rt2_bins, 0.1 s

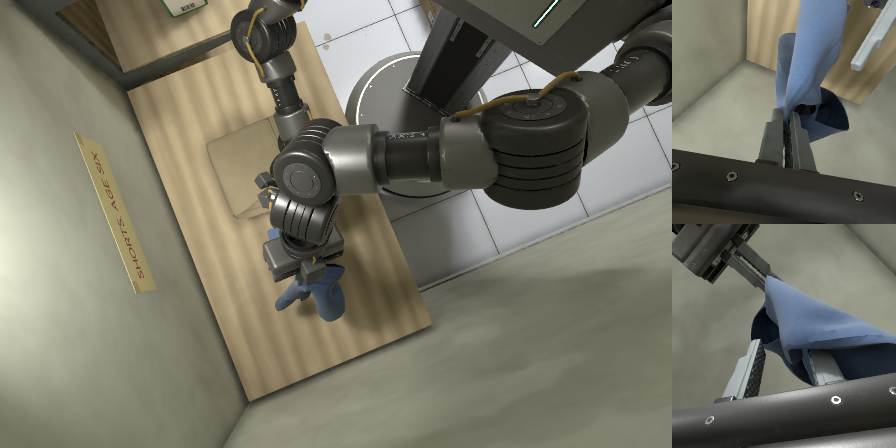R 606 -43 318, 55 57 61, 84 -42 -35, 42. L 651 -18 411, 41 17 -90, -79 56 -26, 4. Base. Camera 597 12 1226, -6 -4 -100, -54 84 0

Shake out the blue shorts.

0 128 128 128 128 128 128 158 128 128 128 128 128 128 255 128 128 128
